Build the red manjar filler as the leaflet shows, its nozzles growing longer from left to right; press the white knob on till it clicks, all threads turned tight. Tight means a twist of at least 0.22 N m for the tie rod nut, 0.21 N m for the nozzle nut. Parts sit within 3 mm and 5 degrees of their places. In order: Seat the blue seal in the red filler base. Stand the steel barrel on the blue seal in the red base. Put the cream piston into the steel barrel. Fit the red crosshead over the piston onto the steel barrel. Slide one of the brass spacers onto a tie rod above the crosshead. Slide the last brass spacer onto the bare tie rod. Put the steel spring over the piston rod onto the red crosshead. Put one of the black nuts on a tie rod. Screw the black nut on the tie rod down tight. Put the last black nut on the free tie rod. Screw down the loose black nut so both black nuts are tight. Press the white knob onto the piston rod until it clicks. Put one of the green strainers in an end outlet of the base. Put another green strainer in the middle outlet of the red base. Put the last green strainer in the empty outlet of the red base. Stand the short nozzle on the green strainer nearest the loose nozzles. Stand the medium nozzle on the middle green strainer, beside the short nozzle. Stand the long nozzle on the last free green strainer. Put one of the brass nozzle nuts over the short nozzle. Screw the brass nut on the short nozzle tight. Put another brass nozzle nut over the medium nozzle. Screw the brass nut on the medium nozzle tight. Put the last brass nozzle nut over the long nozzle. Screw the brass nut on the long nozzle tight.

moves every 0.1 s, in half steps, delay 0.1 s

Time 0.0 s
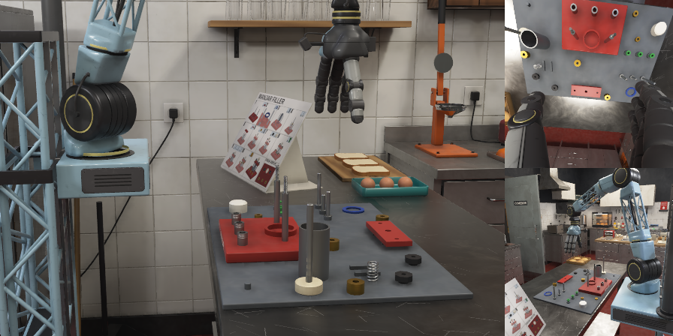C511 R552538603500600500484500599152t500408676i530590678m500590678r470590678e447424624

hold
B498500504
B492500513
B485500527
R497498503 B478499540
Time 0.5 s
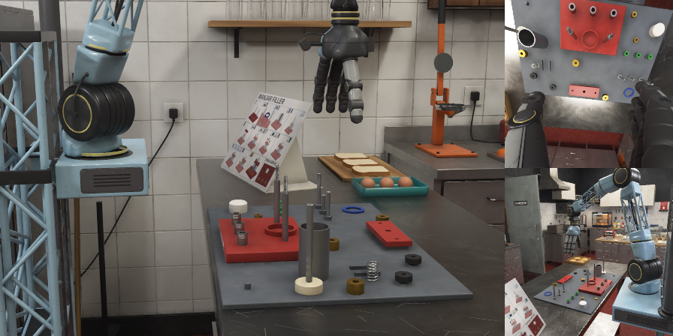C511 R551538606499600500482499598152t500408676i530590678m500590678r470590678e446424624

B472499552
B466498560
R498498501 B462498567
B460497570
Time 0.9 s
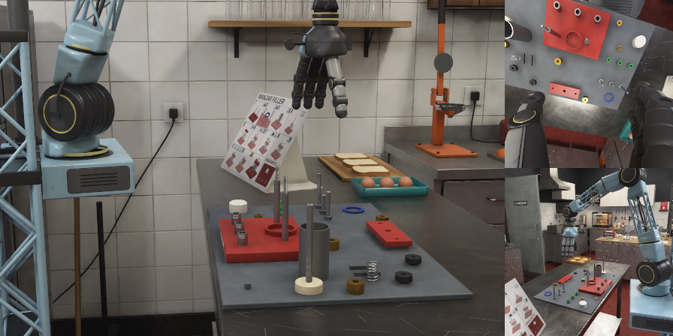C511 R541538629499600500467499594152t500408676i530590678m500590678r470590678e436424629

B460497571
B461497569
B464498563
B468498556
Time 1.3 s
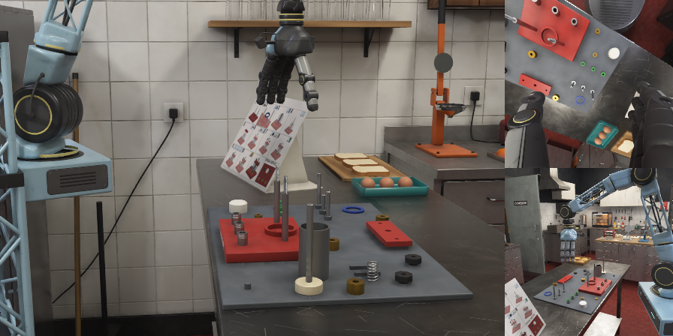C511 R523538656500600500448500585152t500408676i530590678m500590678r470590678e421424633

B473498548
R502502499 B479499537
B486499523
R503502497 B493500511
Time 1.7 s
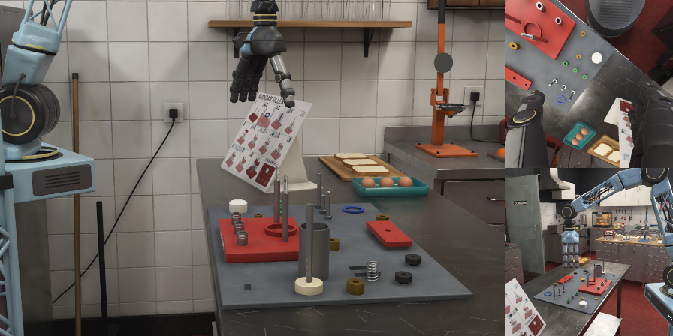C511 R510538669500600500437500578152t500408676i530590678m500590678r470590678e410424634

R503500497
hold
hold
hold
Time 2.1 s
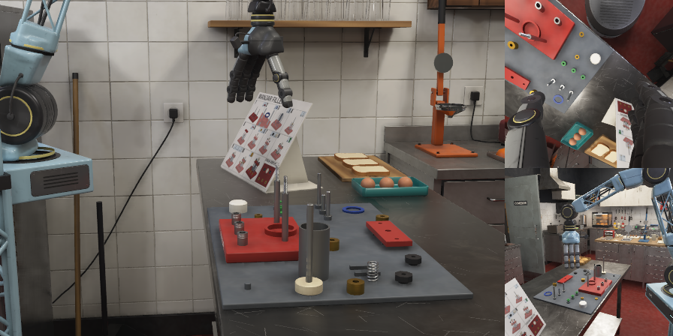C511 R509538670500600500436500577152t500408676i530590678m500590678r470590678e408424634

hold
Ri500505498r500505498
Ri500516492r500516492
Ri500522488r500522488
Ri500523486r500523486
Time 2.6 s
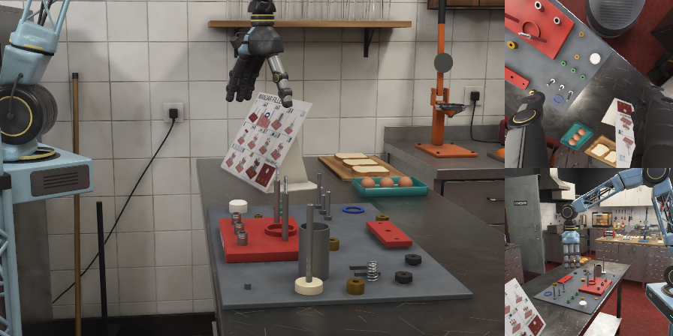C511 R509538670500600500436500577152t500408676i530599674m500590678r470599674e408424634

Ri500516489r500516489
Ri500513490r500513490
R499500498i500509493r500509493
hold
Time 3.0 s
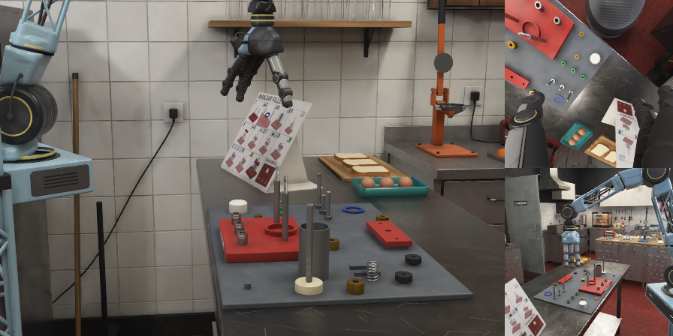C511 R509538670500600500436500577152t500407676i530620660m500590678r470620660e408424634

R500498500t500502500m500499500
R500488500t500505500m500495500
R502480499500502500500t500508500m500492500
R518484498500512500500t500510500m500490500
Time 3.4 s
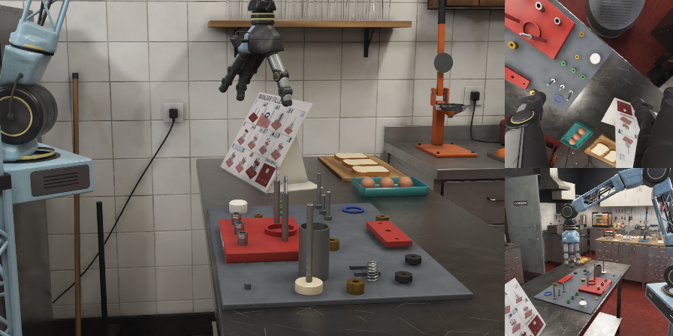C511 R509536670500600500436500577152t500411676i530625657m500587679r470625657e408424634

R540498499500524500500t500511500m500490500
R561528498500538500500t500509500m500490500
R573556496500548500500t500507499m500490499
R579570496500552500500t500506499m500490499
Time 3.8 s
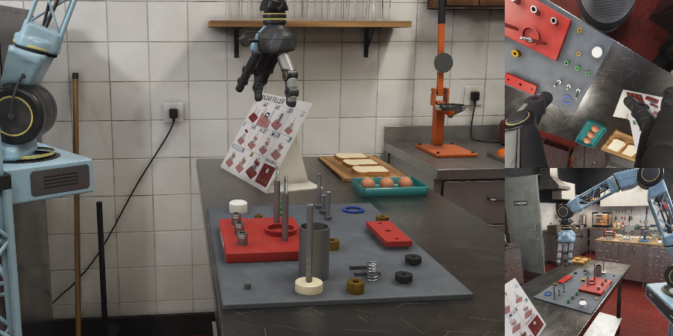C511 R518539669499600500454500589128t500423677i530625657m500574679r470625657e414426635

R580574498499550498500t500506499m500490499
R579572496499550498500t500507500m500489500
R577572497501552497500t500508500m500489500
R579572496501552497500t500508500m500488500
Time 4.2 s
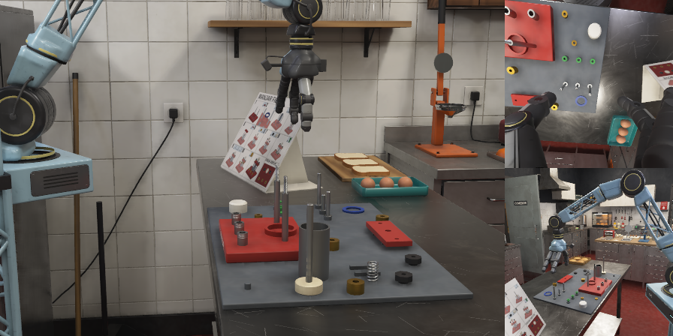C511 R535554668499600500490500600109t500429676i530625657m500561678r470625657e433436638

R579572496499550498500t500509500m500488500
R579572496499550498500t500509500m500488497
R579572496501552497500t500509500m500488492
R577572497501550497500t500509500
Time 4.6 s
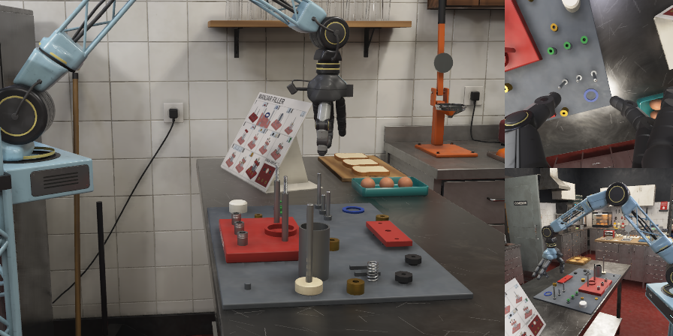C511 R552570667499600500528501596085t500438676i530625657m500547676r470625657e449448643

R573574496499548498500t500509500m500495493
R561582498499540496500t500509500m500498495
R549586500501530496500t500510496
R529584498501518497500t500511490
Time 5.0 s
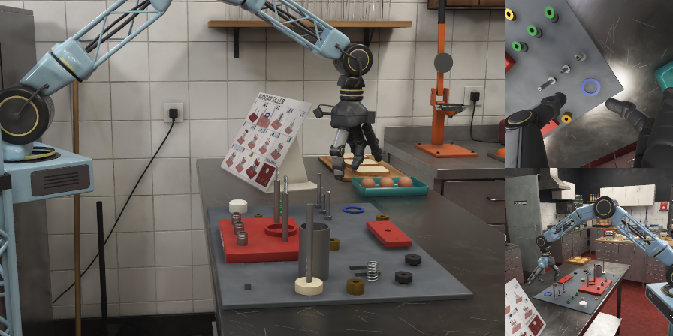C511 R566586666499600500558501582067t500448676i530625657m500539667r470625657e464463647

R515580499501510497500t500508495m500497499
R504562501t500509502i500496503m500487497r500496503
R500540500t500500497i500500499m500501500r500500499
R500518500t500503496i500501499m500499500r500501499
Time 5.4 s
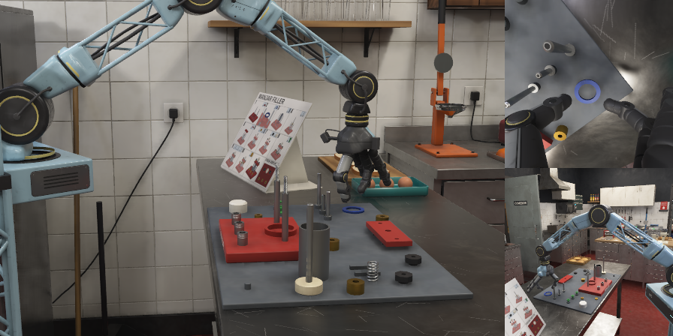C511 R569601666500600500563500578050t500459672i530622659m500532665r470622659e471473649

Rt500506495i500497502m500495498r500497502
Rt500499496i500502499m500504501r500502499
Rt500498497
hold
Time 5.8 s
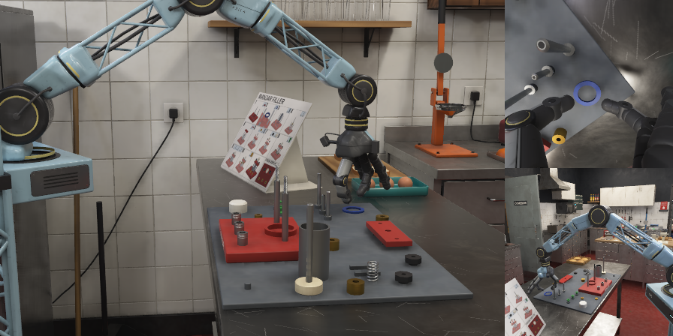C511 R569603666500600500563500578048t500462666i530623658m500533665r470623658e471474649

hold
R499510498
R499520496
R499532496
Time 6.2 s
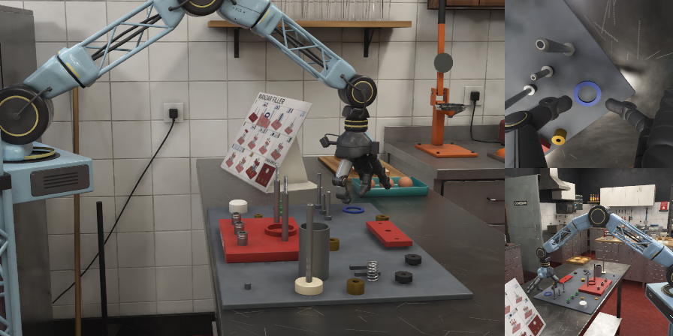C511 R569604666500600500563500578055t500460664i530625657m500539667r470625657e471474649

R499536498
R499528498
R499516498
R500508500
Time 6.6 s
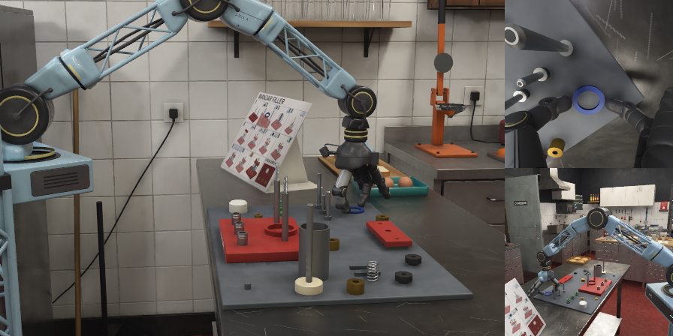C511 R569610666500600500563500578055t500460664i530625657m500539667r470625657e473477649

R500508500t500499501
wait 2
R500508500500500500500t500503496m500496495
Rt500504495m500495494
R500506500t500504495
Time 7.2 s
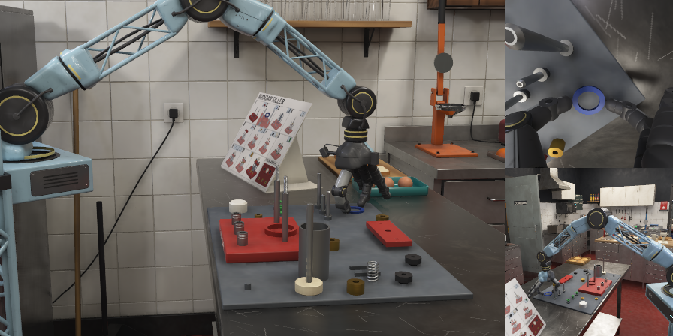C511 R569610665500600500563500578052t500461662i530625657m500537664r470625657e474477649

Rt500503497m500496497
Rt500500502m500499500
Rt500500503i500497502m500496498r500497502
Rt500502502i500492506m500494498r500492506
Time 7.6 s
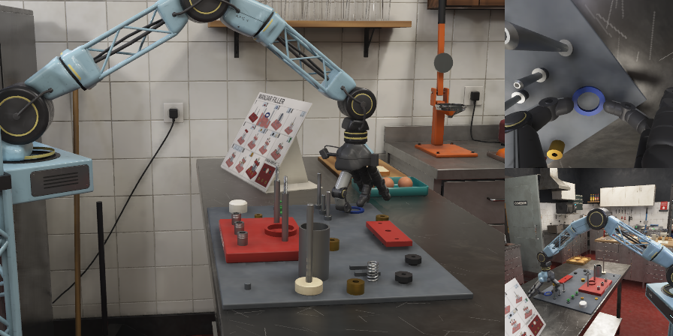C511 R569611666500600500563500578047t500463659i530625657m500534661r470625657e474477649

Rt500503500i500492507r500492507
R500496500t500504498i500492506m500494498r500492506
R500484500i500492506r500492506
R497462499i500492506r500492506
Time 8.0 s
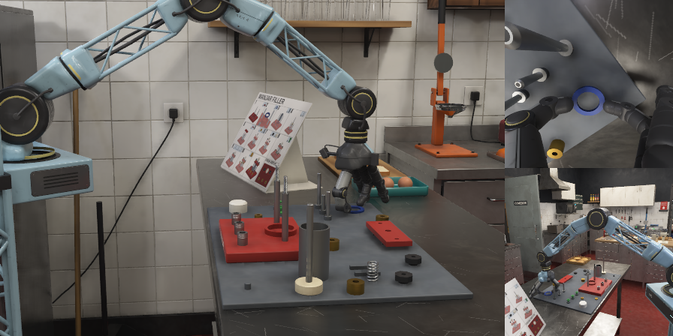C511 R569610666500600500563500578047t500463660i530616665m500533660r470616665e474477649

R494438494i500492505r500492505
R485424482500504500500i500492505r500492505
R472420461500508500500i500492505r500492505
R459428442500512500500i500492504r500492504
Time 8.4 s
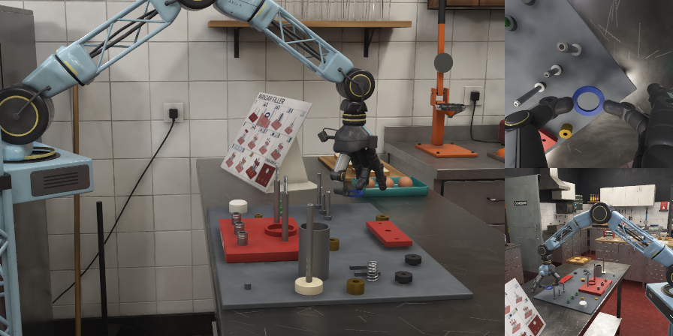C511 R567597663501600500564500576047t500463660i530606671m500533660r470606671e469470648

R448440429501516502500
R442452425501516502500
R442456423499516503500t500505498i500495502r500495502
R441456421499518503500
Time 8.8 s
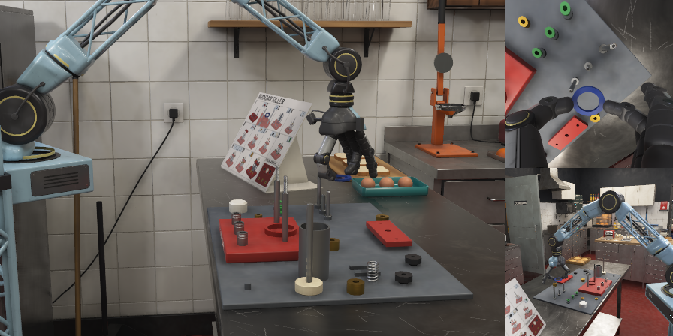C511 R556585648501600500572499569047t500463660i530599674m500533660r470599674e458456641

R442456423501518502500
R441458421501516502500
R441456421498516501500
R444456422498518501500
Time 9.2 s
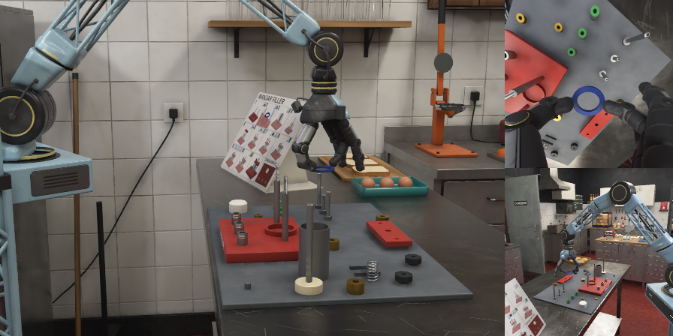C511 R543576631501600500580499559047t500463660i530595676m500534660r470595676e446445635

R442456423501518502500
R441458421501516502500
R441456421499516503500
R442468423499516503500
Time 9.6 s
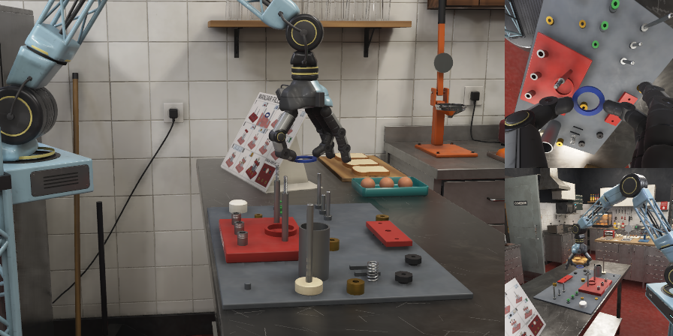C511 R530566615501600500587499549047t500463660i530595676m500534660r470595676e434436629

R444488424499516503500
R454522433501514502500
R468556456500510500500
R484582478
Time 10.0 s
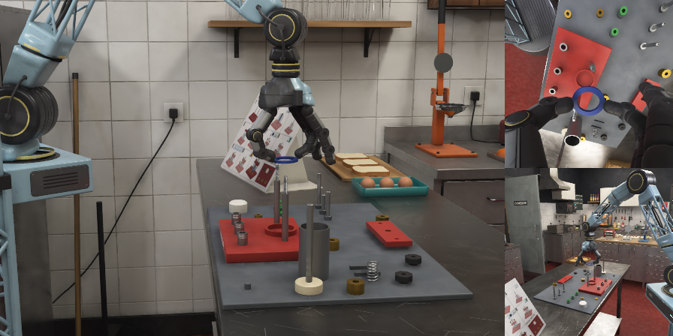C511 R519567600500600501592499539047t500463660i530595676m500534660r470595676e426432625

R495590493498502501500
R499588498
R500582500
R500568500
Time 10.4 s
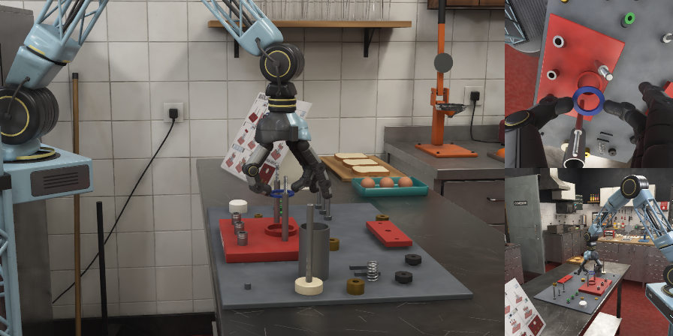C511 R518585598500600500593500537047t500463660i530595676m500534660r470595676e435437623

R500548500
R500526500
R498510501
hold
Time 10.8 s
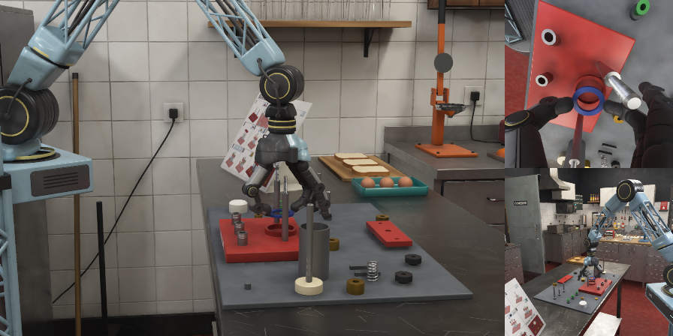C511 R518595598500600500593500537047t500463660i530595676m500534660r470595676e441441622

hold
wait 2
R501508502
R501516502
R501520502
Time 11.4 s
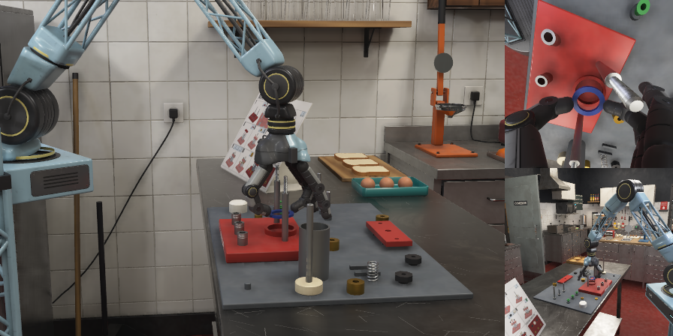C511 R518595598500600500593500537047t500463660i530595676m500534660r470595676e442442622

R501520502
R499520503
R501518502
R500510500
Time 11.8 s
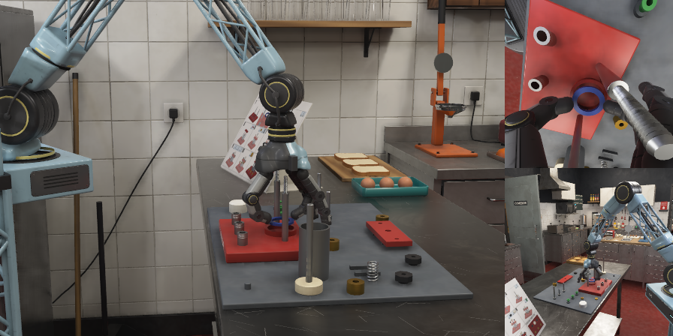C511 R518599599500600500593500537047t500463660i530595676m500534660r470595676e444444622

hold
R498500501
hold
hold
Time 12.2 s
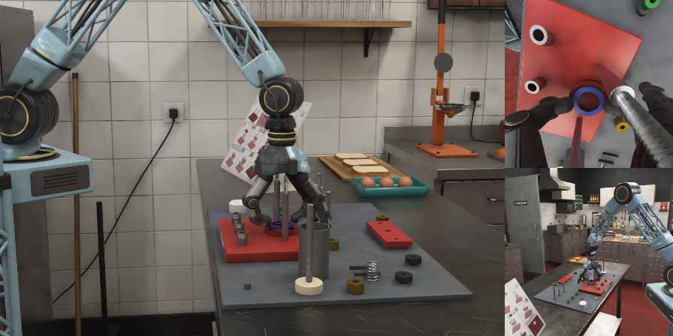C511 R518601599500600500593500537047t500463660i530595676m500534660r470595676e445444622

hold
R500502500
R500506500
R500508500
R498506501
R498504501
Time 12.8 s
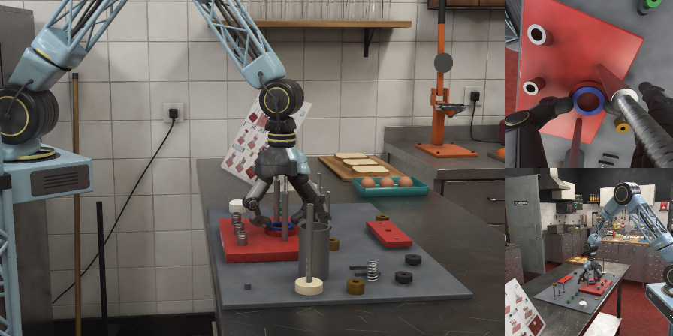C511 R518602599500600500593500537047t500463660i530595676m500534660r470595676e446445621

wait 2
Rt500502499m500497500
Rt500500501m500499500
Rt500499501m500501500
Rt500498502m500501500
R500500500t500498503m500502501
Rt500499502m500502502
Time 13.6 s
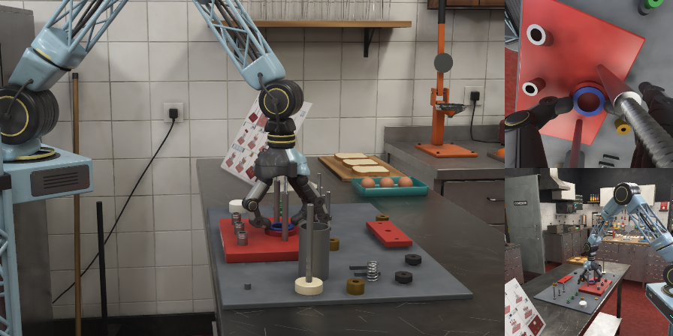C511 R518602599500600500593500537049t500463660i530595676m500535660r470595676e446445621

Rt500499502
Rt500498501
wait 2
R500498500
R500492500t500498500
R498482501
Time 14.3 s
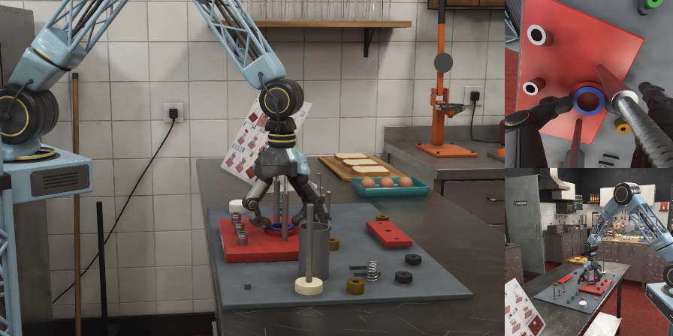C511 R518602599500600500593500537051t500462661i530595676m500537662r470595676e446445622

R497472499i500513493m500501502r500513493
R497468499i500517491r500517491
R500474500i500517490m500500501r500517490
R500486500i500516489r500516489
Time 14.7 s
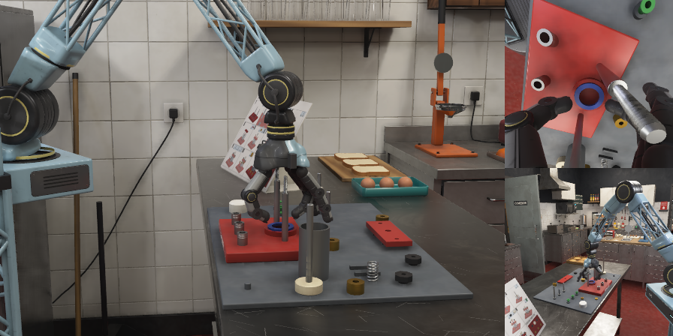C511 R517597599500600500593500537053t500461661i530605671m500537664r470605671e442442622

Ri500513490r500513490
Ri500510492r500510492
Ri500506495r500506495
hold
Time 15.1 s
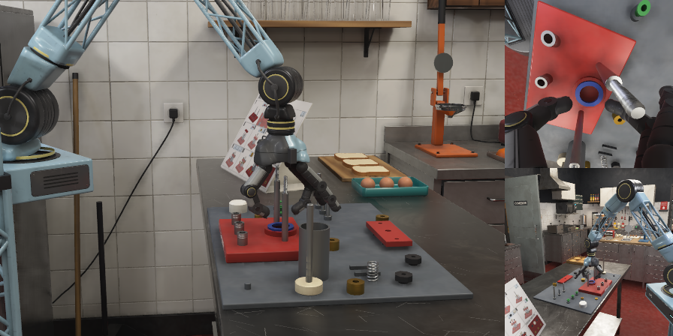C511 R518595599500600500593500537053t500461661i530621660m500537664r470621660e441441622

Rt500506507i500504497m500493504r500504497
Rt500511508
Rm500493504
Rt500515504m500492503
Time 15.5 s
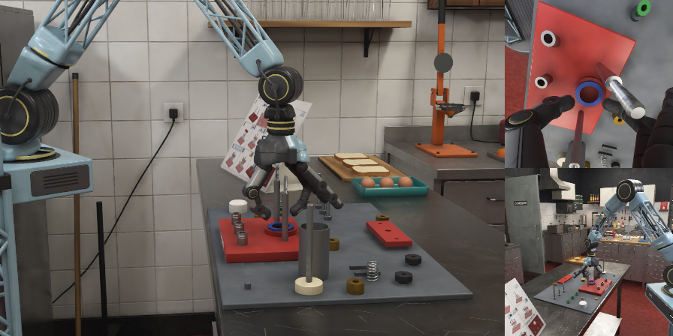C511 R518595599500600500593500537043t500466667i530627655m500532667r470627655e441441622

Rt500518501m500492503
Rt500519500m500492503
Rt500515500m500492503
Rt500508501m500492502
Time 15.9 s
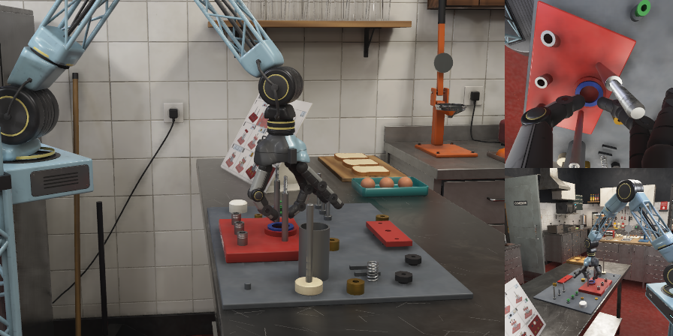C511 R518595599500600500593500537017t500484671i530627655m500524671r470627655e441441622

Rt500501503m500492502
Rt500496505m500492502
hold
Rm500498503
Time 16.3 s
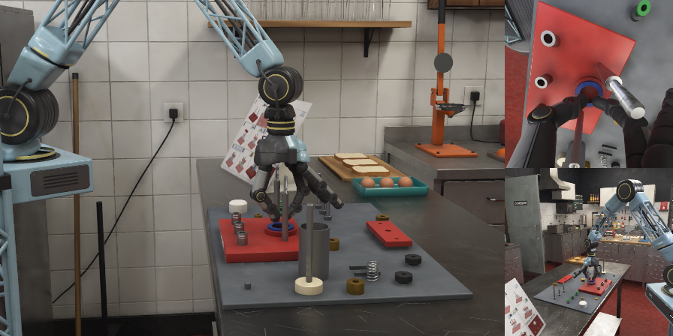C511 R518595599500600500593500537006t500485674i530627655m500515674r470627655e441441622

Rm500502504
R498504501m500503503
R498512501503500497500
R498518501502500495500
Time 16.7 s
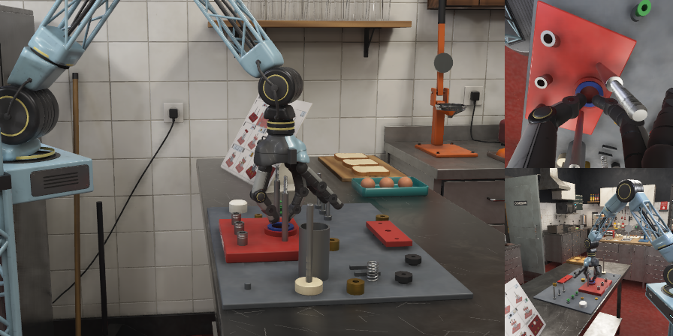C511 R517596599500600500593500538009t500483676i530627655m500516678r470627655e442442622

R497520499502500493500
R499522498502500493500
R499526498t500498500
R500528500t500496501m500503502
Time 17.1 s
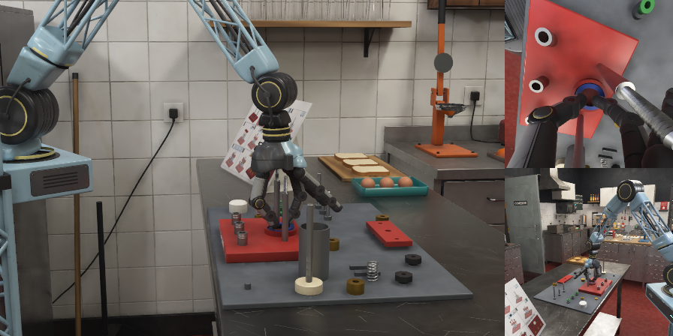C511 R517599598505600501593495537005t500485675i530627655m500514677r470627655e442442620

R503530501t500494502m500507504
R503532501503500497500t500491503m500510504
R501532502507500489500t500489505m500513504
R503532501504498492500t500487507m500517505
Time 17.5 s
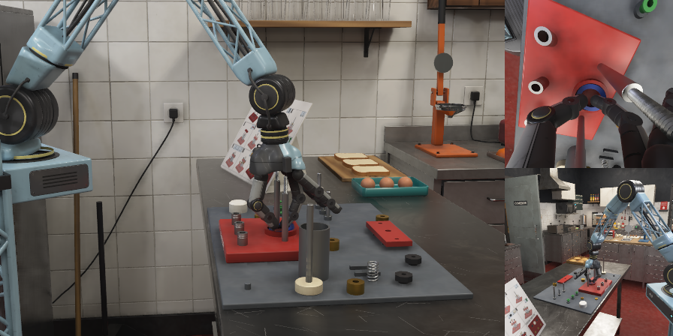C511 R517599598507600502593493537004t500486673i530627655m500513677r470627655e442442619

R506530504500498506500t500489508m500519505
R513530506495500516500
R513530506493500522500t500495503m500502500
R510524505t500492503m500504501
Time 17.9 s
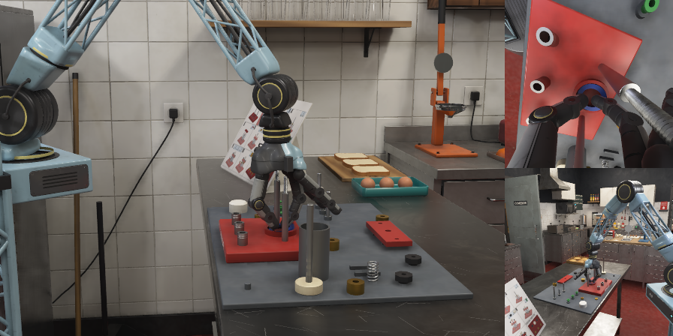C511 R517599598501600500593499537003t500487675i530627655m500514677r470627655e443443621

R505512502501500502500t500491502m500508502
R497498499504500494500t500491502m500515505
R497484499t500491503m500519506
R502470499t500498501m500519505
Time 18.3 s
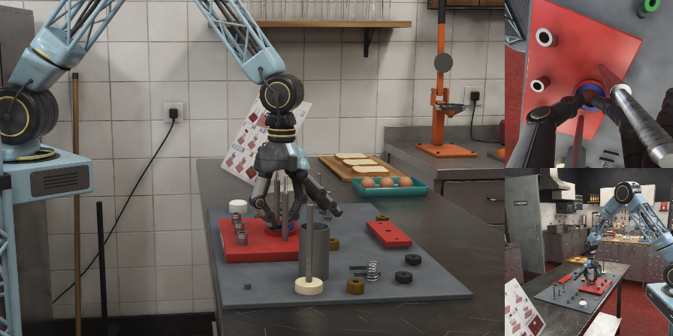C511 R517599599499600499593501538012t500479677i530627655m500515677r470627655e444444623

R503466501t500503500m500517504
R501476502t500506499m500503501
R500488500m500491498
Rm500487497
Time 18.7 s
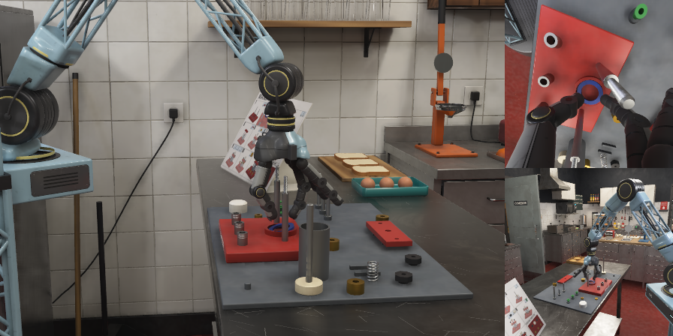C511 R517593599500600500593500538026t500480677i530627655m500530682r470627655e440441623

Rt500502499m500489497
R500500500
Rm500497499
hold
Rm500499500
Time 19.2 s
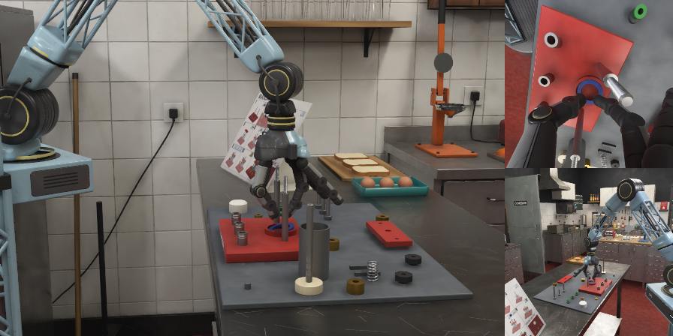C511 R517593599500600500593500538010t500483676i530627655m500517678r470627655e440441623

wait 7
R508504499
R517510500
R522516501
R519518500
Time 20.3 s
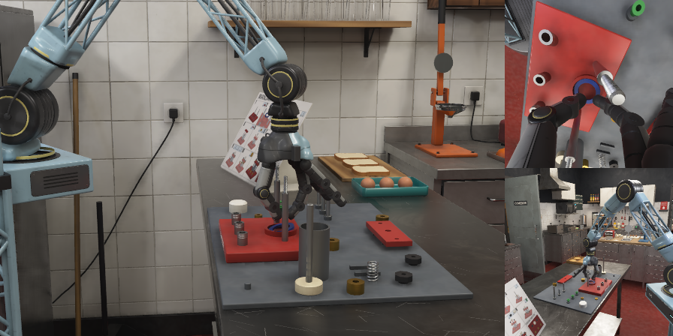C511 R520594599500600500593500538010t500483676i530627655m500517678r470627655e442442622

R510514499
R502510499
R494506500
R494504500
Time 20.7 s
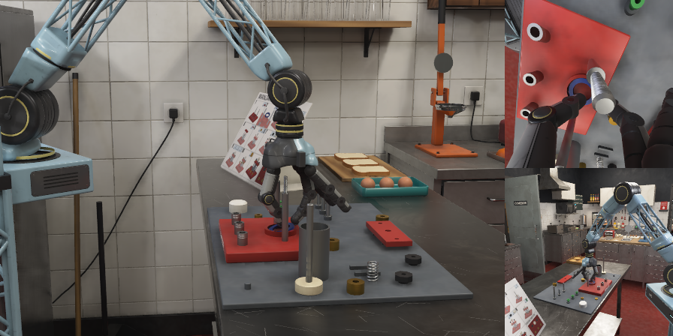C511 R522597599499600500593501538010t500483676i530627655m500517678r470627655e445444622

R493504498m500498500
R491504499m500496499
R491506499500500500500m500494498
R489510499m500491497
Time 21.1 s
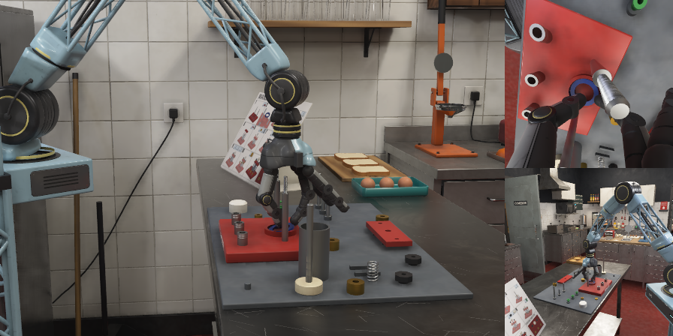C511 R521597598500600500593500538014t500483676i530627655m500520679r470627655e444444622

R489510498m500487496
R489508498m500484495
Rm500483494
Rm500482493
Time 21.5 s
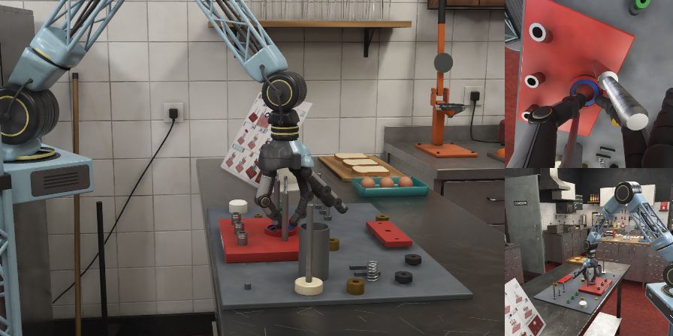C511 R520598598501600500593499537014t500483676i530627655m500521679r470627655e444443621

R491506499
hold
Rm500482493
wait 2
R487498500499500504500
R484492501498500505500
R484496503498498507500m500482493
R487506505m500482493
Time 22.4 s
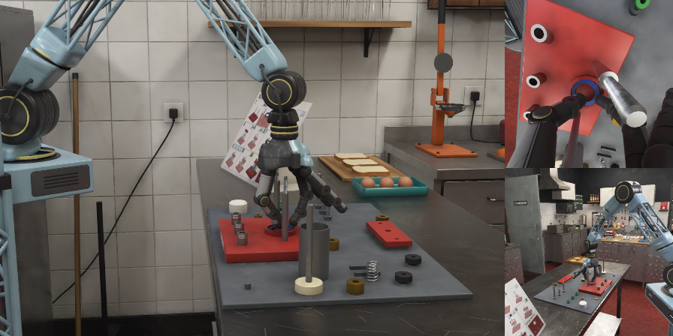C511 R519597598501600500593500537016t500483676i530627655m500522680r470627655e443443622

R490516501
R489520499499500504500
R489522498
R487526498
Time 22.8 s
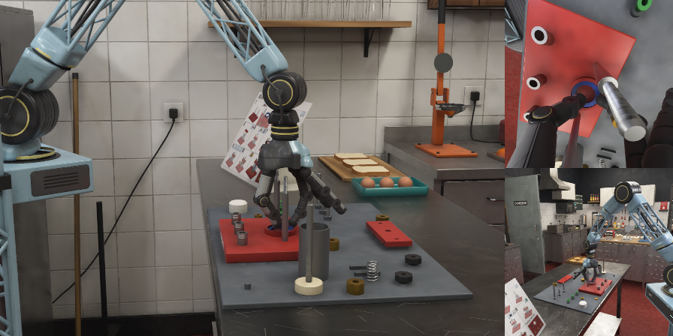C511 R519598599500600499593501537016t500483676i530627655m500523679r470627655e444444622

R487530498m500482495
R484534497
R482534496503498501500
R479532495503498497500
